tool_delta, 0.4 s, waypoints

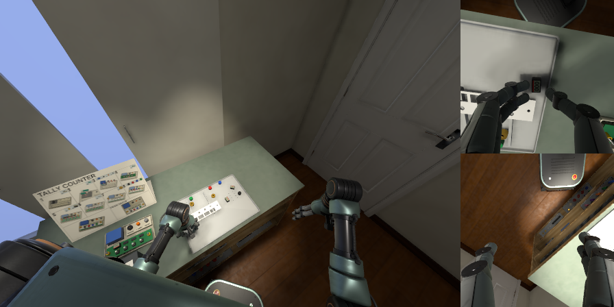R 346 651 247, 0 100 0, -97 0 23, 126, tips 0 -75 146, 12 74 147, -12 74 147. L -208 832 257, -1 100 0, -80 -1 -60, 24, tips 0 21 145, 12 -20 146, -12 -20 147. Base. Head 14 46. Camera 1664, 0 72 69, 100 0 0

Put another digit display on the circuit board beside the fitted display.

R500500500500500500500 L499495525501499498501t500500500i500500500m500500500 B500500500
